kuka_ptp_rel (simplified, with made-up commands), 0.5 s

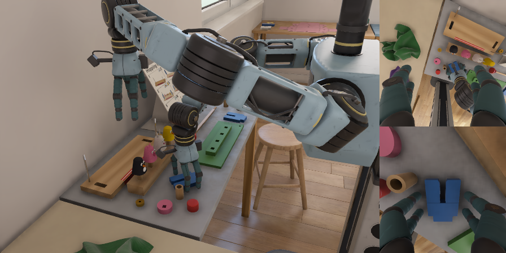R joints 93 -8 -115 69 -78 67 -62, 445 91 17, -1 0 -100, 71 -70 0, 78, tips 19 -47 131, 19 47 131, -19 47 131, -19 -47 131. L joints 124 35 -108 74 -64 99 -34, 531 213 314, 0 0 -100, 32 -95 0, 112, tips 19 66 131, 19 -66 131, -19 -66 131, -19 66 131. Torso joints 621. Base. Camera 123 830 631, 34 -82 -47, -93 -37 -3

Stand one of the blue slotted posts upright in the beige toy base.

R: PTP_REL {A1 0.00, A2 -0.05, A3 0.03, A4 -0.08, A5 0.02, A6 0.04, A7 -0.03}
R: GRIP(53.0)
R: SET_thumb({thumb_x 0.0, thumb_y 12.4, thumb_z 0.6})
R: SET_index({index_x 0.0, index_y -12.6, index_z 0.0})
R: SET_middle({middle_x 0.0, middle_y -12.6, middle_z 0.0})
R: SET_ring({ring_x 0.0, ring_y 14.2, ring_z -0.7})
